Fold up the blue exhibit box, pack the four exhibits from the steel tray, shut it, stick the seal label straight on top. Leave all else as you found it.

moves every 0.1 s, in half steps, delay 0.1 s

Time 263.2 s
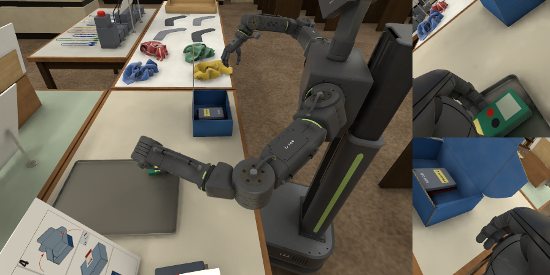C541 R531623533505600493410501456045t513511604i518568605m503568605r489569602l477570592e620592567 L461658396509600503516501401034t513488605i518441606m503441606r489443603l477445592e525611340

Lt501475494i500511497m500505498r500503499
Lt501478495
Lt501477494i499514496m500507498l500501500
hold
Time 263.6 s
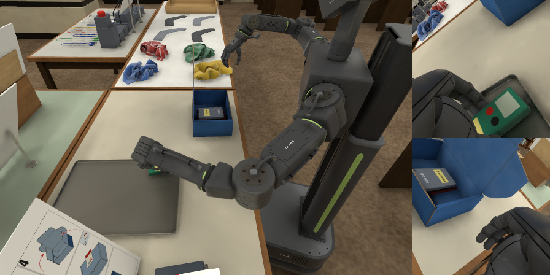C541 R531623533505600493410501456045t513511604i518568605m503568605r489569602l477570592e620592567 L461658396509600503516501401031t513485605i518441606m503441605r489442602l477445592e525611340

Lr501504499
Lt500477494l500501500
hold
hold
L504476499
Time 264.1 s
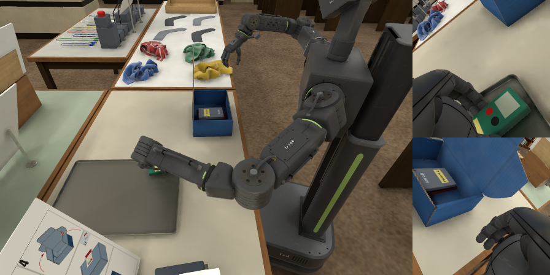C541 R531623533505600493410501456045t513511604i518568605m503568605r489569602l477570592e620592567 L461658396509600503516501401030t513485605i517441605m503442605r490442602l477446592e525611340

L507450499
L523416501
L542396501
L576396505500502500500
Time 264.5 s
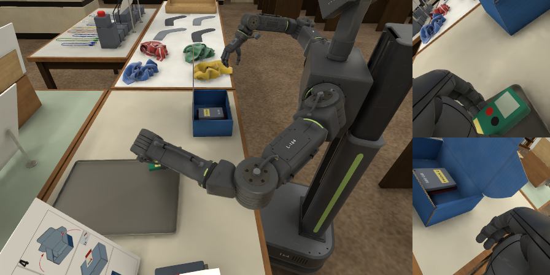C541 R531623533505600493410501456045t513511604i518568605m503568605r489569602l477570592e620592567 L464645396508600503517501401030t513485605i517441605m503442605r490442602l477446592e527608337

L606406510500504500500
L634426521500506500500
L649446535501506499500
L650464556500508497500
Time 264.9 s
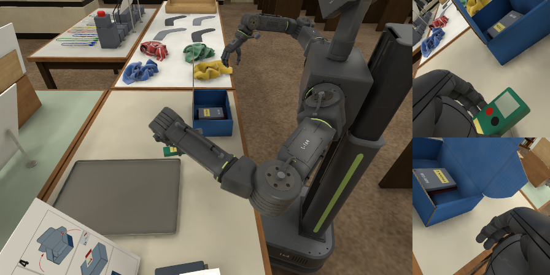C541 R531623533505600493410501456045t513511604i518568605m503568605r489569602l477570592e620592567 L482634399507600502514501401030t513485605i517441605m503442605r490442602l477446592e536602328

L644476578500508497500
L629484601500510497500t499477494e493494501
L612488617501510499500
L587492635503510497500
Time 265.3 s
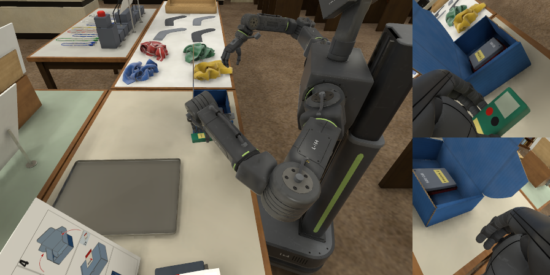C541 R531623533505600493410501456045t513511604i518568605m503568605r489569602l477570592e619592567 L503631413507600501510500400030t513485605i517441605m503442605r490442602l477446592e538600327

L560496650503508497500
L532498663
L510500670501504499500
L497500674
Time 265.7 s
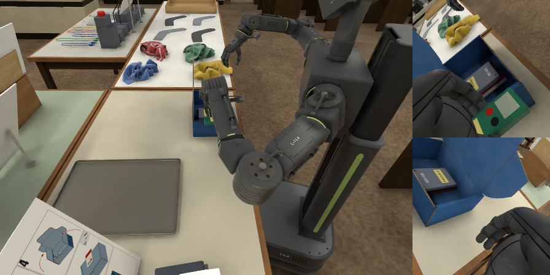C541 R531623533505600493410502456045t513511604i518568605m503568605r489569602l477570592e619592567 L509631438509600501506500400030t513485605i517441605m503442605r490442602l477446592e521605344

L490502675501502501500
L489506671e431510663
L488518658e451510649
L489550616e475522604
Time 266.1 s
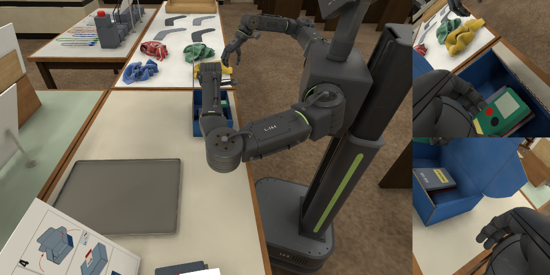C541 R531623534505600493410501456045t513511604i518568605m503568605r489569602l477570592e620592567 L507632465509600500505500400030t513485605i517441605m503442605r490442602l477446592e508607370

L491578569e493536559
L494584528
L497572508
L500552500
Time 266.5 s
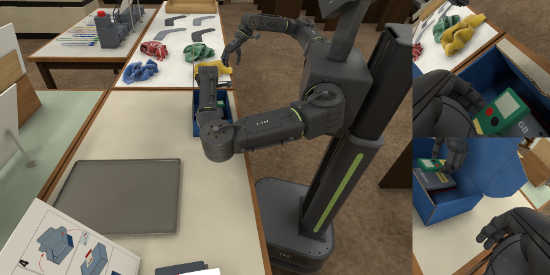C541 R531623534505600493410501456045t513511604i518568605m503568605r489569602l477570592e620592567 L505644474509600501505500400030t513485605i517441605m503442605r490442602l477446592e507613377

L501536499
L501522499
L501514499
hold
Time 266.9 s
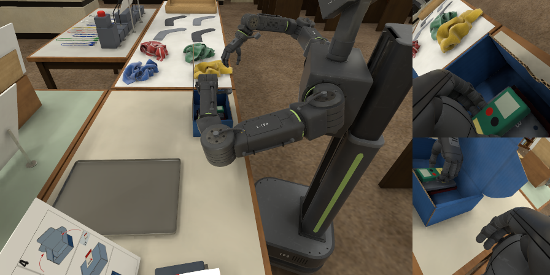C541 R531623534505600493410501456045t513511604i518568605m503568605r489569602l477570592e620592567 L505649474509600501505501400030t513485605i517441605m503442605r490442602l477446592e508615377

hold
hold
Lt499483497i501510498m500505499r500503499
Lt499494499i500503499m500502499r500501500
L501500499t500501500i500499500m500499500r500499500l500499500
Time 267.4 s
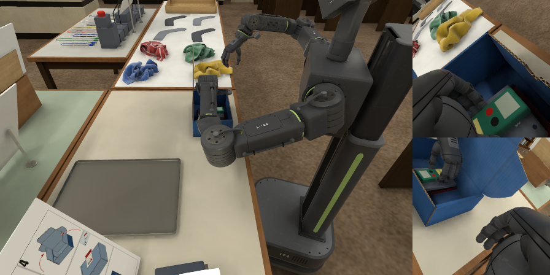C541 R531623534505600493410501456045t513511604i518568605m503568605r489569602l477570592e620592567 L505649474508600501505501400031t513485605i518441606m503442605r489442602l477446592e508616377

Lt500501500i499498500m500498500l500498500
Lt500501500i500498500m500498500r500498500l500497500
Lt500501500i500497500m500497500r500497500l500497500
Lt500504500i500494500m500494500r500493500l500493500
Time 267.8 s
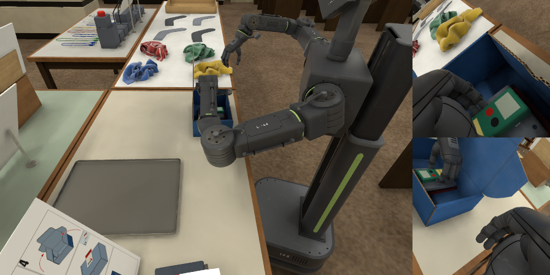C541 R531623534505600493410501456045t513511604i518568605m503568605r489569602l477570592e620592567 L505649474508600501505501400036t513488605i517439605m503439605r489440603l477444592e508616377

Lt500506500i500491500m500491500r500490500l500486500
Lt500504500i500493500l500488500
Lt500501500
Ll500496500
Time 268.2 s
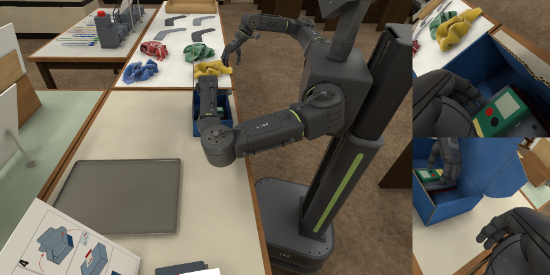C541 R531623534505600493410501456045t513511604i518568605m503568605r489569602l477570592e620592567 L505649474508600501505501400049t512492605i517430605m503430605r489430603l477430592e508616377

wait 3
L500492497
L503464497
L506432494500502500500
L509410480500504500500
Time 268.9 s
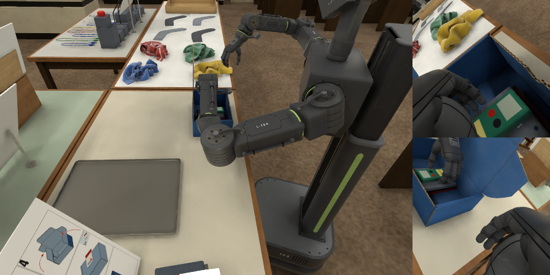C541 R531623534505600493410501456045t513511604i518568605m503568605r489569602l477570592e620592567 L506645474508600501505501400048t512491605i517430605m503430605r489430603l477428592e507614377

L514406459500508500500
L516418432500512500500
L519436416500516500500
L516462430
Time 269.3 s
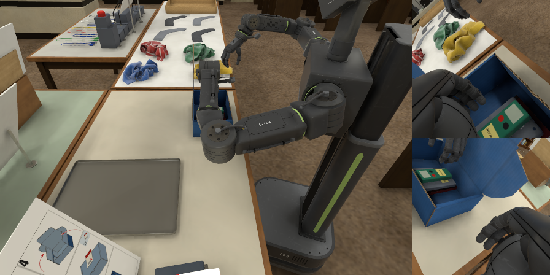C541 R531623534505600493410501456045t513511604i518568605m503568605r489569602l477570592e620592567 L508631466508600501500501400048t512491605i517430605m503430605r489430603l477428592e508608370

hold
hold
L503498494499502499500
hold
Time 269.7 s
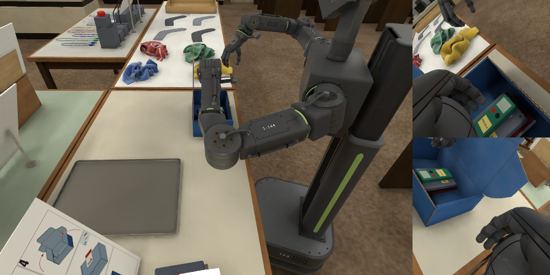C541 R531623534505600493410501456045t513511604i518568605m503568605r489569602l477570592e620592567 L509629461509600501496501400048t512491605i517430605m503430605r489430603l477428592e509607366

hold
hold
hold
B499499501
B495494508
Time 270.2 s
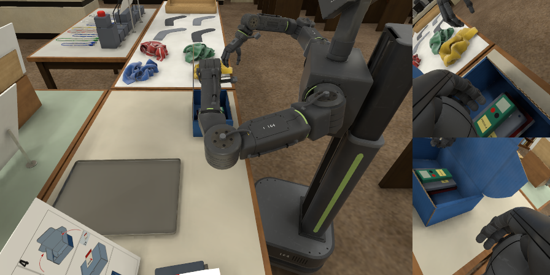C541 R531623534505600493410501456045t513511604i518568605m503568605r489569602l477570592e620592567 L509629460509600500496501400048t512491605i517430605m503430605r489430603l477428592e509607366

B488484521
B479473536
B472463549
B467455558
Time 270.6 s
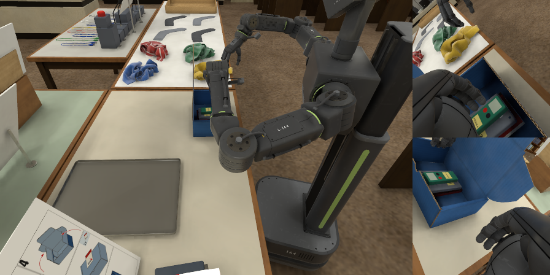C541 R532623532506600494415502448045t513511604i518568605m503568605r489569602l477570592e618592574 L518629457509600501506501400048t512491605i517430605m503430605r489430603l477428592e526607364

B464450564
B463449565
B465452562
B469458554
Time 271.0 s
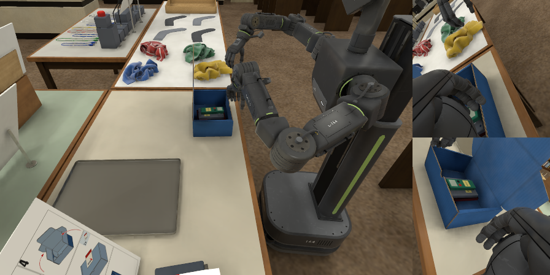C541 R537623531506600495426501433045t513511604i518568605m503568605r489569602l477570592e612592588 L536629455508600503524501403048t512491605i517430605m503430605r489430603l477428592e561607364

B475467544
B483478530
B492489515
hold
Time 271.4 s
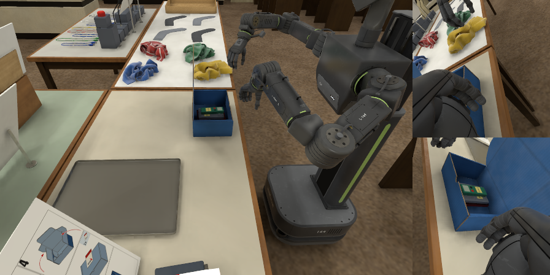C541 R538623531507600495433501426045t513511604i518568605m503568605r489569602l477570592e608592594 L545629455508600503533501406048t512491605i517430605m503430605r489430603l477428592e579607366

L499500496
hold
hold
R482460473498516507500t500502500i500498500m500499500r500498500l500498500 L464502488500508503500t500499500i500501500m500502500r500502500l500501500e493484507
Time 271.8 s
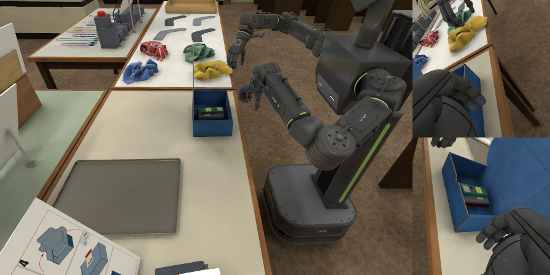C541 R538623530507600496432501426045t513511604i518568605m503568605r489569602l477570592e609592594 L544629454508600504533501406048t512491605i517430605m503430605r489430603l477428592e578607367

R456424442497532514500t500505500i500495500m500495500r500495500l500495500 L421506473498516504500m500501500r500504500l500504500e487484512
R434394416497544520500i500495500l500495500 L386512459498522504500t500493500i500503500m500502500e477478525
R429384408495550521500t500504500i500495500m500495500r500495500l500495500 L377514455497524506500t500499500i500502500m500502500l500501500e471474533
R429380408495552524500t500504500i500495500m500495500r500495500l500495500 L377514455498524507500t500497500i500502500l500501500e465468544
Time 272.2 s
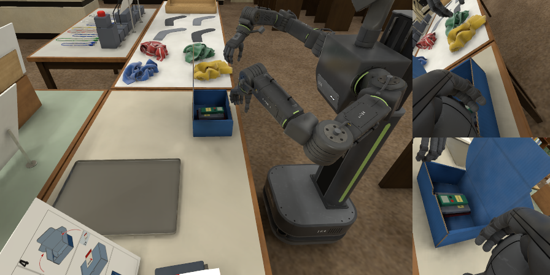C541 R529610520498600494419495441035t513515604i518563605m503563605r489564602l477565592e598587589 L529631449507600502523500403043t513488605i517432605m503432605r489434603l477432592e575604370

R429378408495552524500i500495500m500496500r500495500l500496500 L382516458498524507500t501490498i500507499m500505499e464462549
R427380406495550524500t500503500i500497500m500497500e411424419 L407536467498518507500t500497500i500502500m500501500l500501500e471480545
R426388405495548524500t500503500i500498500m500499500e420414405 L438560476498512507500t500501500m500501500e481506532
R420402405495542521500t501511498i500494499m500497499e433402398 L468576487e493526518
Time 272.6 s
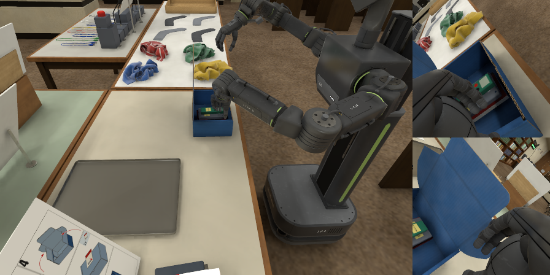C541 R517591506485599494407483466028t513519604i518559605m503559605r489559602l477561592e584575577 L513636444505600501512500401036t513484604i517436605m503435605r489434603l477432592e571600376

R415422405497536520500t500501500i500499500m500500501e442408390 L489582494
R407444409497528514500i500501500m500500501e442430384 L499562496
R403462413500520511500
R400474416500514508500
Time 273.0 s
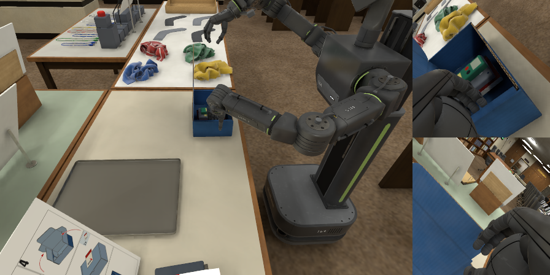C541 R500580489476597496404475484025t513520604i518558605m503559606r489559602l477561592e575562559 L511647443503600500511500401039t513487605i517435605m503435605r489434603l477432592e571605377

R403484419500512508500m500500499 L503502500500500500500
R422508433498508507500
R443534452498506510500
R469558474498504510500
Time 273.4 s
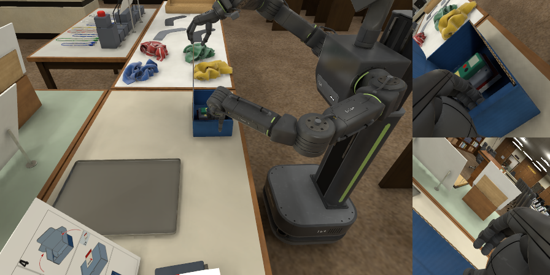C541 R488580479473596496405473488026t513520604i518558605m503559605r489559602l477561592e567562543 L511648443503600500511500401039t513487605i517435605m503435605r489434603l477432592e571605377

R486568491500502508500e487526501 L503498503
R499554499
R501530501
hold
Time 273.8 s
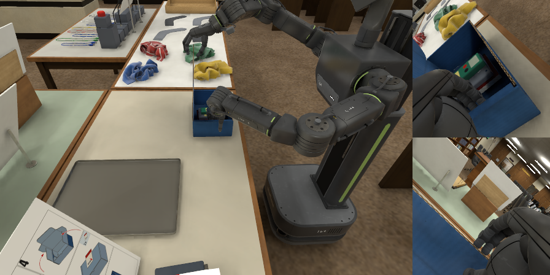C541 R486589477470595497405469489026t513520604i518558605m503559605r489559602l477561592e566565543 L511647443503600500511500401039t513487605i517435605m503435605r489434603l477432592e571605377

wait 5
R501498501
hold
hold
hold
R503498500499500501500t500504500i500496500m500496500r500496500l500495500 Lt500495500i501505500m500505500r500506500l500505500
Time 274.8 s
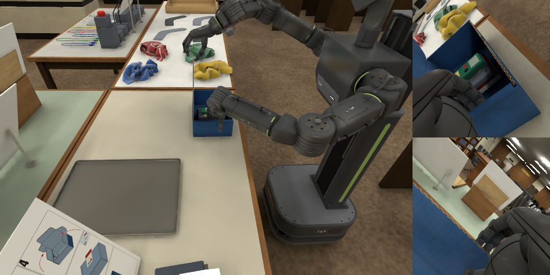C541 R486590478470595497405469489026t513520604i518558605m503559605r489559602l477561592e566565543 L511647443503600500511500401039t513487605i517435605m503435605r489434603l477432592e571605377

R501500499 L504500502
R501500499498500504500t500504500i500495500m500496500r500496500l500495500 L504502502t500495500i500505500m500505500r500506500
R503500500500500511500t500504500i500495500m500496500r500496500l500495500 L504506502t500495500i500506500m500505500r500506499l500505500
R499500501497500525500i500495500m500496500r500496500l500495500 Lt500496500i500506500m500505500r500506500l500505500
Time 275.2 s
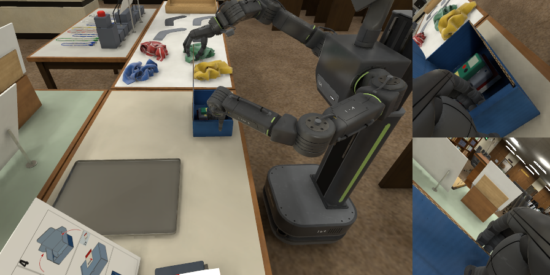C541 R486590477468594496406467489017t513524604i518553605m503554605r489554602l477555592e566566544 L512648443503600500511500401028t513481605i518441606m503440605r489441602l477438592e571605377

R497502503496500540500t500503500i500495500m500496500r500496500l500495500 Lt500496500i500506500m500505500r500506500l500505500
R503504503495500552500t500503500i500495500m500496500r500496500l500495500 L503500500t500495500i500506500m500505500r500505500l500505500
R511506503494500561500t500504500i500495500m500496500r500496500l500495500 Lt500495500i500506500m500505500r500506500l500505500
R520506500493500562500t500504500i500495500m500496500r500496500l500495500e501538535 Lt500495500i500506500m500505500r500506500l500505500
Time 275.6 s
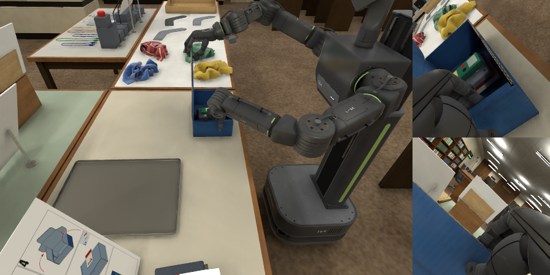C541 R485590478445583494417445490008t513528604i518547606m503549605r489549602l476549592e566569549 L512648443503600500511500401016t513476605i518448606m503447605r489448602l477444592e571606377

R524506499493500559500t500499500i500496500m500495500r500496500e497542525 Lt500495500i500506500m500505500r500501500l500506500
R527508499493498554500i500499499m500495500r500496500l501500500e495544521 Lt500495500i500506500m500505500l500506500
R527512499493498548500m500495500r500495500e494546517 Lt500495500i500501499m500503500l500506500
R527516499495500541500t500510498i499493498m500500499r500494500l501498499e494542514 Lm500500499l500501500
